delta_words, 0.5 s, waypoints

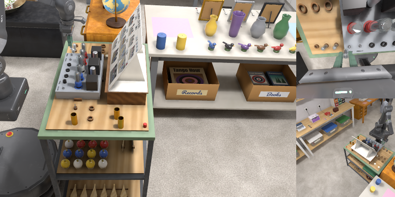R -374 928 1432, 0 100 0, 5 0 -100, 19. Base. Camera 1068, 5 68 73, 100 -7 0

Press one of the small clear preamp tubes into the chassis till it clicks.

R right 6 up 14 near 121 tipaway 0 close 11 B500500500
